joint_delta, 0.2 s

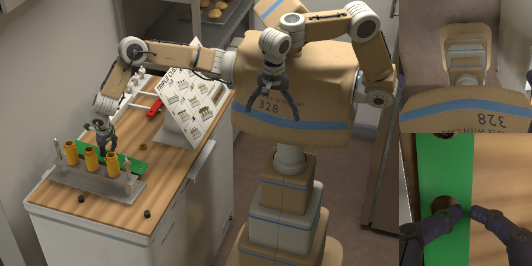R joints -46 127 -12 85 -44 27 -66, 232 -646 70, -25 -12 -96, -96 12 24, 3, tips 0 -9 146, 0 11 146. L joints 167 -14 -126 77 -28 83 -63, 284 -10 434, 0 0 -100, 0 -100 0, 126, tips 0 75 146, 0 -74 147. Torso joints 541. Base. Camera 1533 294 1390, -72 -31 -63, -36 93 -5

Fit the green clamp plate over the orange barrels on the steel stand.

R620472443567495441497497t500521489i500471483 L500500500501500499500500 B500500500
